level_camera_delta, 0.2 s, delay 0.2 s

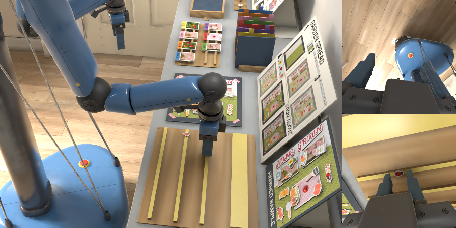R 106 913 869, 0 100 0, -12 0 -99, 31. L -205 917 1457, 0 100 0, 23 0 -97, 94. Base. Camera 953, 0 67 74, 100 0 0

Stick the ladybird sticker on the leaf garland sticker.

R500517500500500500500 L500500500 B500500500
